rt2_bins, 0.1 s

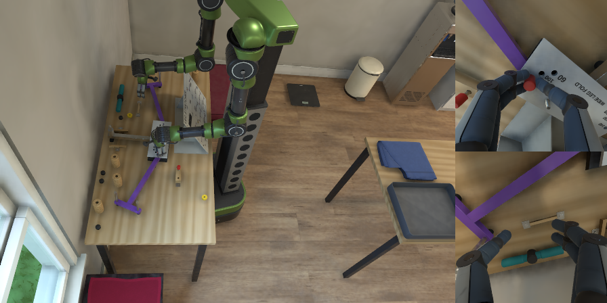R 380 -313 917, 2 5 -100, 40 91 6, 62, tips 0 -40 146, 12 39 147, -12 39 147. L 373 86 862, 0 4 -100, 21 -98 -4, 8, tips 0 14 145, 12 -11 146, -12 -11 146. Base. Camera 579 1161 2446, -29 -51 -81, -94 31 15

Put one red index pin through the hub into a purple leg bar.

0 128 128 128 128 128 128 128 128 128 128 128 128 128 128 128 128 128 128 129 128 128 128 244 128 130 129 128 126 129 128 126 129 128 128 128
